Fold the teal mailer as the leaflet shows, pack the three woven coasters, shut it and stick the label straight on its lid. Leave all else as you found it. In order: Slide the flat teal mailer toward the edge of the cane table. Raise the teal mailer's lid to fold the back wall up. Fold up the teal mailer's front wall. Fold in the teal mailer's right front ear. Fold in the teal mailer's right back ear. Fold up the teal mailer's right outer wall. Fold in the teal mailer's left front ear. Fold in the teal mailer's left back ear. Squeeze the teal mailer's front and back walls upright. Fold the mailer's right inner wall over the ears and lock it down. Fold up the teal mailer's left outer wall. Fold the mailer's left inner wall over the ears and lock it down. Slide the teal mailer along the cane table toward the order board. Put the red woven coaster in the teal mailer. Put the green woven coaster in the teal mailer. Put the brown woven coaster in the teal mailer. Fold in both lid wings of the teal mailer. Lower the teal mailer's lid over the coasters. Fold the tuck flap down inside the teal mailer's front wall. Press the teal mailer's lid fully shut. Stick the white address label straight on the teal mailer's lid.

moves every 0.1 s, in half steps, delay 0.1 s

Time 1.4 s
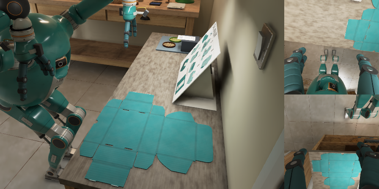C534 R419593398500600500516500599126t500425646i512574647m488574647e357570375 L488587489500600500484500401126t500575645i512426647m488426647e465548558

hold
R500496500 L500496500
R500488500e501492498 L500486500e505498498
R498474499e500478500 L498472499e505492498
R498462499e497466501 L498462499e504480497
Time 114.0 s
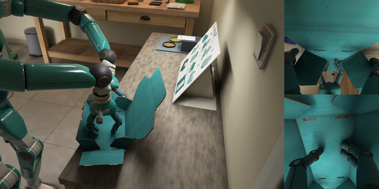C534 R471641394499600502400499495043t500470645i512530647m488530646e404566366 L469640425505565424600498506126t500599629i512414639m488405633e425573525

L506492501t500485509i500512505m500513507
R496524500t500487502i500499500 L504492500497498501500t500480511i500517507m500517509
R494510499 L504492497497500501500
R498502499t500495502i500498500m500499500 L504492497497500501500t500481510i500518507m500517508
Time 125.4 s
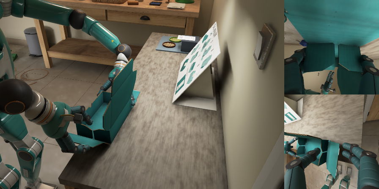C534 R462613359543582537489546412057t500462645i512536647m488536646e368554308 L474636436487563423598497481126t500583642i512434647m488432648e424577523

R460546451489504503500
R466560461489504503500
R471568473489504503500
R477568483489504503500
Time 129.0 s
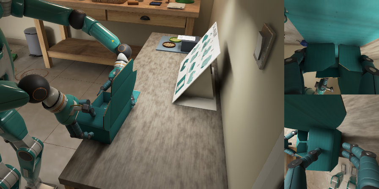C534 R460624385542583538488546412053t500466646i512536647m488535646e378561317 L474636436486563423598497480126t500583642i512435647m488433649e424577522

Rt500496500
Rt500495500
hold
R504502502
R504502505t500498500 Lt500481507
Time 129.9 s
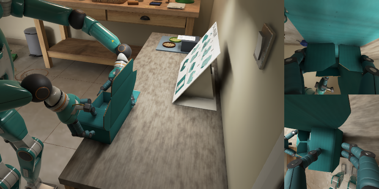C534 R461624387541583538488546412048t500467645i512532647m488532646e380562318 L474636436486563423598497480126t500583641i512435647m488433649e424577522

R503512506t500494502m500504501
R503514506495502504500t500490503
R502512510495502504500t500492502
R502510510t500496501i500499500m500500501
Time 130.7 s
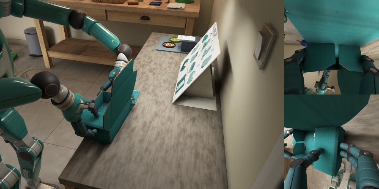C534 R462628390537587532484540410039t500471645i512527646m488527646e385562324 L474636436486563424598497480126t500583641i512435647m488433649e424577522

R504514505485504503500i500502501m500502501
R504516505483506502500t500494501i500503501m500503501
R503518506481506501500t500496501i500502500m500502500
R503516504481506501500t500497501
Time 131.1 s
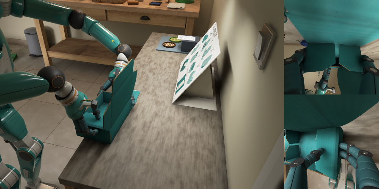C534 R463630391537591521480529407041t500470645i512529647m488529647e389561329 L474636436486563424598498480126t500584641i512435647m488433649e424577522

hold
hold
hold
Rt500504499i500497499m500497499 L500500500500500500500
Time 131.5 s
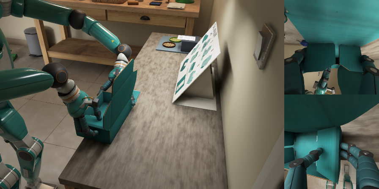C534 R463631391537592514478524405044t500469646i512530647m488530647e391560330 L474636436486563423598498480126t500584641i512435647m488433649e424577522

Rt500506499i500495499m500495499
hold
hold
Rt500505499
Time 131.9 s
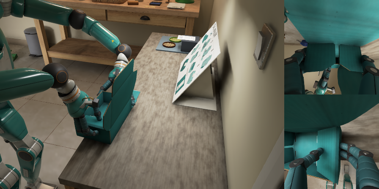C534 R463631391537592514478523405041t500470645i512528646m488528646e391560331 L474636436486563423598498480126t500584641i512435648m488433649e424577522

R499504497 Lt500483507i500512502m500511503
R500504496 Lt500485506i500510502m500509502
R501514494491504500500 L503502499t500493503i500505501m500504501
R506528494479508498500 L506502497t500499500i500501500m500500501
R508538493473510495500i500498500m500498500 L508502498t500501499i500499500m500499500
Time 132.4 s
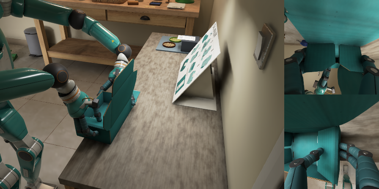C534 R463633391538592507476517404037t500472645i512526646m488526646e392561333 L475636436486563423598498480126t500585640i512434647m488431648e424577522

R509542491476508494500t500505500i500497500m500497500 L508502498t500502499i500498501m500498500
R504532488485506494500t500503500m500497500 L508502498t500503498i500497500m500498499
R500518487496502495500t500504500i500497500m500497500 L508502498t500502499
R498506487504498497500t500505499i500496499m500496499 L505500498
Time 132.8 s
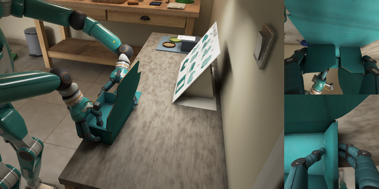C534 R465639389542591495473507404031t500476645i512524646m488524646e395563337 L476637436486563423598498480126t500588638i512432648m488428647e425577520

R497502489t500506499i500495499m500495499 Li500499500
R498500492t500506498i500495499m500495499 Lt500499501
R498498495t500507498i500494499m500495499 Lt500498501
R498498495t500507498i500494499m500495499 Lt500497501i500498500
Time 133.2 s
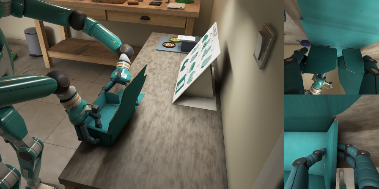C534 R464639387543590497474509404025t500479644i512521645m488520645e393563335 L477637436486563423598497480126t500588638i512430647m488428647e425577520

Rt500508498i500494499m500495499 Lt500494503i500494498m500498499
R498500499502498496500t500508498i500493499m500494499 Lt500494504m500497499
R498498499507494490500t500509498i500493499m500494499 Lt500494504m500497499
R499498497512492486500t500509497i500492498m500493498 Lt500495503i500498499
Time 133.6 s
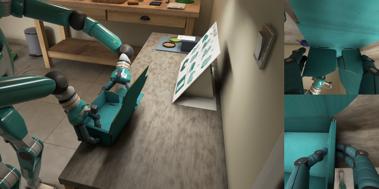C534 R464639386545589500476512404017t500483644i512518645m488516645e391563332 L477637436486563423598497480126t500582642i512425646m488425646e425577520

R499498497515490485500t500510496i500491497m500492498
R499500497515490485500t500510496i500490497m500491498 Lt500502498i500493496m500493496
R501498498515490485500t500511496i500490497 Lt500503497i500493496m500492495
R501498498515490485500t500513495i500490497m500492498 Lt500503497i500494497m500494496
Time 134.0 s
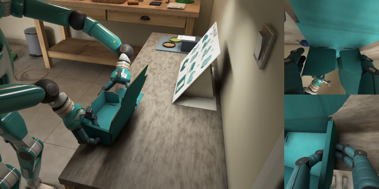C534 R464639386554583513485524404012t500485644i512514645m488513644e386566325 L477637436486563423598497480126t500583641i512420643m488420643e425577520

R499500497513490484500t500514494
R499500497512490486500t500516493i500490497m500492498
R499500497514490487500i500490497m500492498
R501498498512494490500t500517492
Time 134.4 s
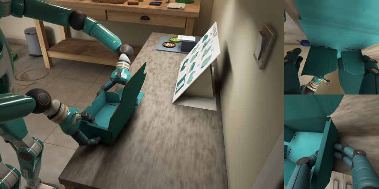C534 R464638386560577522493533406010t500485644i512513645m488512644e381568321 L477637436486563423598497480126t500585639i512417642m488418641e425577520

R500500500506496492500
Ri500489496m500490497 Lt500500501
Lt500500501
hold
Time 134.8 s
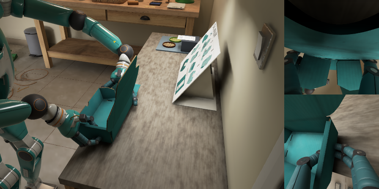C534 R464638386562573527497536407009t500486644i512513645m488512644e379570319 L476637436486563423598498480126t500585640i512417642m488417641e425577520

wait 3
L500500500
L500498500
hold
Lm500501501
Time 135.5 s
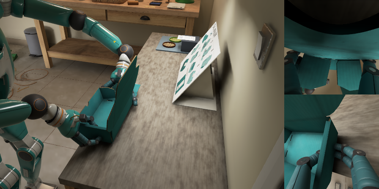C534 R464638386562573527497536407009t500486644i512512645m488511644e379570319 L476636436486563423598498480126t500585640i512417642m488417641e425577520

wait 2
R500502500
R500508500
R498512499
R498514499
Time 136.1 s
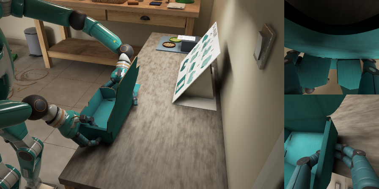C534 R464639386562573527497536407009t500486644i512513645m488511644e379570319 L477636436486563423598497480126t500584640i512417642m488417641e425577520

R500516500502500496500
R500516500498500490500t500517492m500492498
R498520499495500488500t500519490i500488495m500491497
R499526497496500486500t500522488i500486494m500489497 Lm500500499
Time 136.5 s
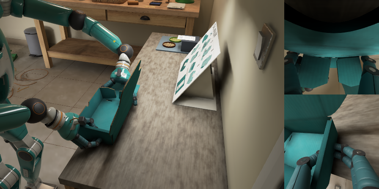C534 R464641386567570526500536407007t500487644i512512645m488510644e377575319 L476636436486563423598497480126t500584640i512417642m488417642e425577520

R499530497496500486500t500524487i500484493m500488496
R499534497493500487500t500522488i500484493m500486495
R502538496493500487500 Lm500499500
R502540496496500486500
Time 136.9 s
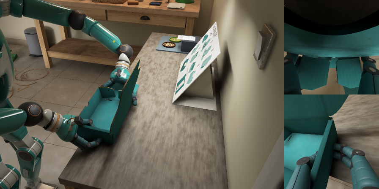C534 R464641386573564524503533406005t500487644i512510644m488508642e374579319 L476636436486563423598497480126t500584640i512417642m488417641e425577519

R501540494497500489500
Lm500501501
R500540491497500494500 L507500499500500500500m500502501
hold
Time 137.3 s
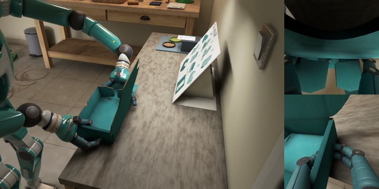C534 R464641386575562524504532405005t500487643i512510645m488508642e370587320 L476637436486563424598498480126t500584640i512416641m488416641e425578520

hold
Li500501500m500502501
hold
R499540493496500491500
R499540493494498486500 Li500501501
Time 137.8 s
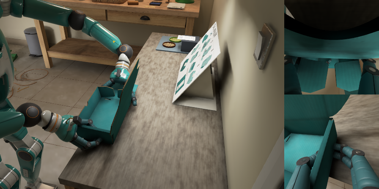C534 R464641386575562523503532405005t500487643i512510645m488508642e369588321 L476637436486563424598498480126t500584640i512417641m488416641e425578520

R498542490494498481500 Lm500503502
R498544487493500478500 Li500502501
R497546485
R498548483494500486500
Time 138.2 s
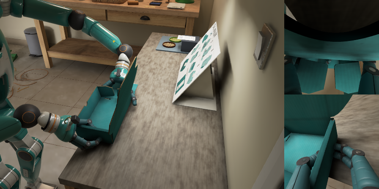C534 R464640387579557523506529405005t500488643i512511645m488509643e356611332 L476636436486563424598498480126t500584640i512416641m488415641e425577520

R499548486 Li500502501m500504502
R499548486 Lt500499500m500504502
hold
Lm500504502
